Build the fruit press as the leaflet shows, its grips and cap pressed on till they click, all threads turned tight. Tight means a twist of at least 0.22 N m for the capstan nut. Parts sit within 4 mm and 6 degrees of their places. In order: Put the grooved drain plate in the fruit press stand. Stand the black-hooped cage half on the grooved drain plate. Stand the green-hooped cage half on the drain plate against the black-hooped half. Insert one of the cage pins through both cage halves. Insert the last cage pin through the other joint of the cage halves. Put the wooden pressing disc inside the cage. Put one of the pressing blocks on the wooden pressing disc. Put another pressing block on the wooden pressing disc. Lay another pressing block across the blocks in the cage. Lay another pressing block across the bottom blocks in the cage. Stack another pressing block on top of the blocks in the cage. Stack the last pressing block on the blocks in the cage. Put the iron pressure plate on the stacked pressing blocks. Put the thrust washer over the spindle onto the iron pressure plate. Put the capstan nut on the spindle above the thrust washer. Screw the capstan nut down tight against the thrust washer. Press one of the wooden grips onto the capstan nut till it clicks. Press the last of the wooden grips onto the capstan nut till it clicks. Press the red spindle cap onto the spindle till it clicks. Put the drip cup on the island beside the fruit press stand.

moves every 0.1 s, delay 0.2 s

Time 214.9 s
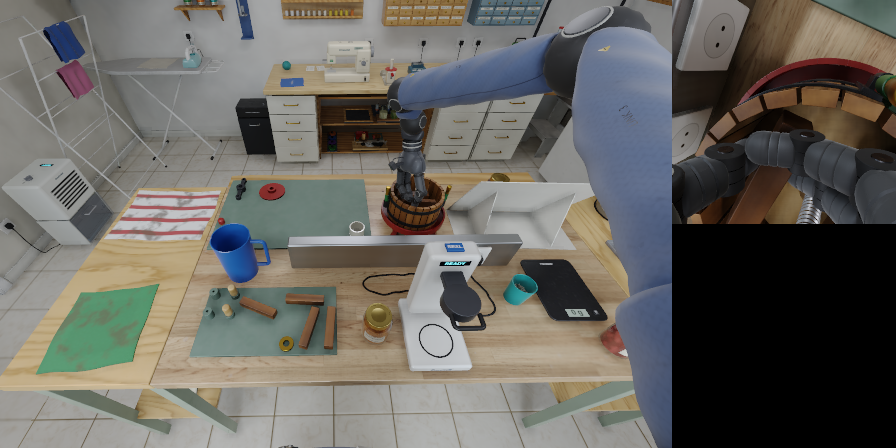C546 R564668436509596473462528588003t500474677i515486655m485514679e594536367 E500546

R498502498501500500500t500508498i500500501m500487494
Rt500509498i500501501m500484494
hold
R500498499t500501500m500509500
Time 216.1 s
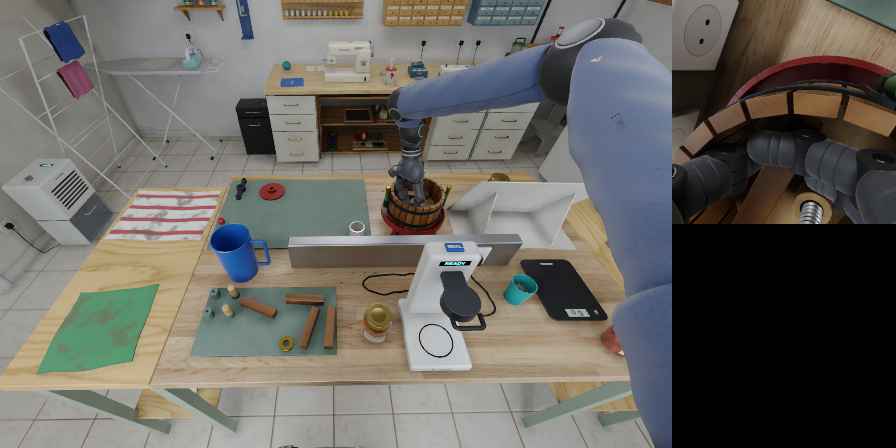C546 R564671436508596474462528588007t500476677i515487656m485525678e594537367 E500546

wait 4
R499498498
hold
hold
R499489498
R498478498
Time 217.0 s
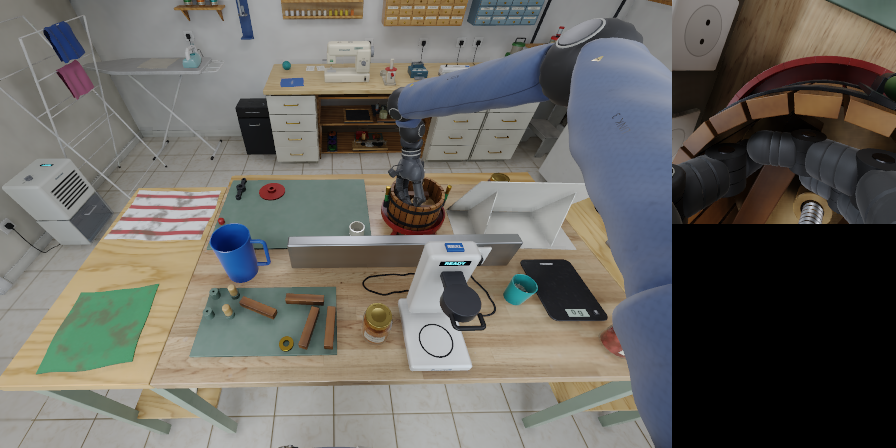C546 R564671436508596474462528588007t500476676i515487656m485523678e594537367 E500546

R498467499
R497464498
R497468498e493486500
R498476499e492488500
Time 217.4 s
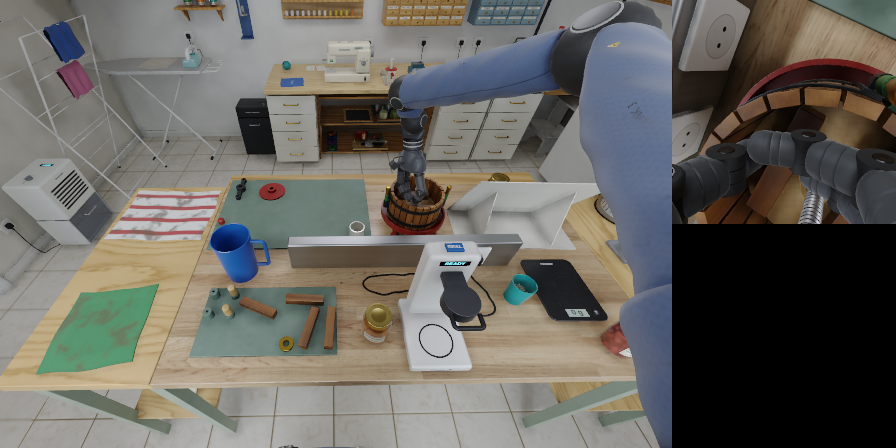C546 R563660435508596474462527589007t500476676i515487656m485523678e596529365 E500546

R498486499e492497502
Re493503503
hold
hold
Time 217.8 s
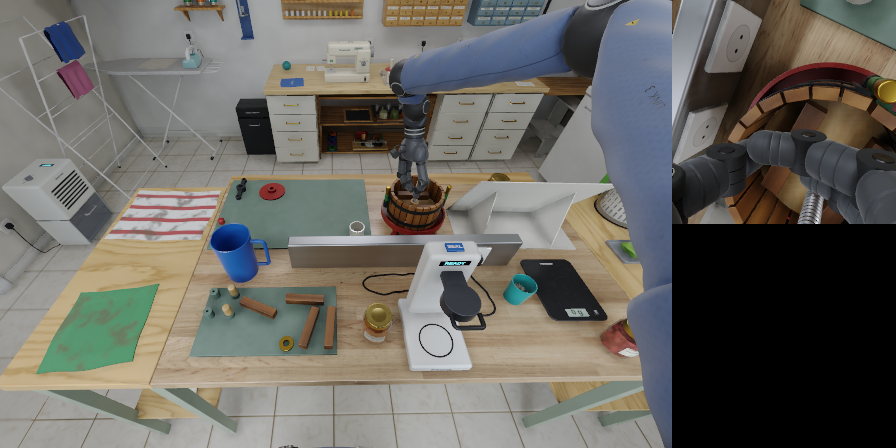C546 R563653436508596474462527588007t500476676i515487656m485523678e596525365 E500546

R501503498500496499500
R503507498499492499500
R503510498499490499500
R503510498499490499500
